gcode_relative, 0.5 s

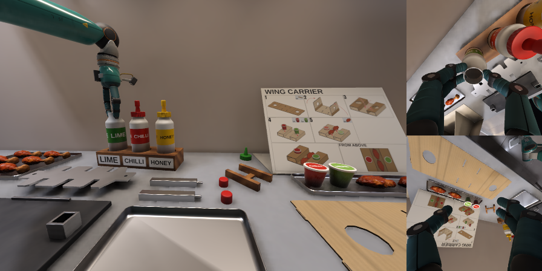R 492 -232 251, 18 42 -89, -92 40 1, 82, tips 0 -50 145, 12 49 147, -12 49 147. L 376 583 175, 0 1 -100, -19 -98 -1, 27, tips 0 22 145, 12 -20 146, -12 -22 146. Base. Head 37 11. Camera 179 55 190, 79 59 -19, 60 -80 0

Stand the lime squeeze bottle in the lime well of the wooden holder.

T1 G91 G1 X0.0 Y0.0 Z0.0 A0.0 B0.0 C0.0 S82.3
T2 G91 G1 X-1.0 Y-5.7 Z21.1 A0.0 B0.1 C2.5 S40.8
T2 M100 (thumb) 0.0 21.7 4.4
T2 M100 (index) 0.0 -19.6 3.3
T2 M100 (middle) 0.0 -19.4 2.9
